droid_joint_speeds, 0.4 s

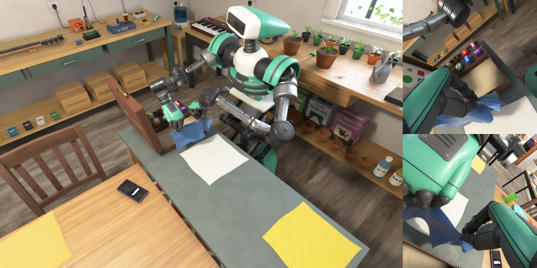R joints 79 15 -48 75 82 -88 -40, 559 25 951, 1 0 -100, 1 100 0, 0, tips 14 39 125, 22 49 125, 7 49 126, -10 43 56, -22 42 51. L joints 70 38 -49 113 91 -84 -25, 427 28 946, -1 -1 -100, 1 100 -1, 0, tips 13 -36 126, 21 -47 125, 7 -49 126, -10 -43 56, -22 -41 51. Torso joints 194. Base. Camera 996 783 1717, -44 -59 -68, -78 63 -4

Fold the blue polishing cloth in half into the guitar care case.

[0.02, -0.14, -0.08, -0.10, -0.05, 0.09, 0.03, 1.00, 0.000, 0.000, 0.000, 0.000, 0.000, 0.000, 0.000, 0.000, 0.000, 0.000, 0.000, 0.000, 0.000, 0.000, 0.000, -0.11, 0.18, 0.08, 0.06, 0.07, 0.01, -0.13, 1.00, 0.000, 0.000, 0.000, 0.000, 0.000, 0.000, 0.000, 0.000, 0.000, 0.000, 0.000, 0.000, 0.000, 0.000, 0.000, 0.000, 0.000, 0.000, 0.000]
